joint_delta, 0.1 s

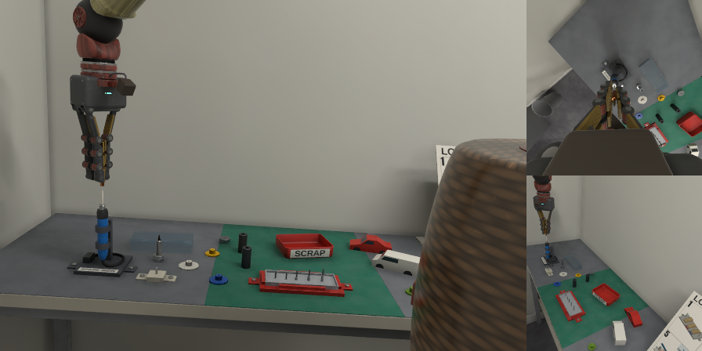R joints -1 57 18 49 0 55 0, 818 15 1002, 0 0 -100, 2 -100 0, 7. Torso joints 409. Camera 97 529 1197, 54 -81 -21, -82 -56 7

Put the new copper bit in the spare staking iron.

R500509500495500497500493
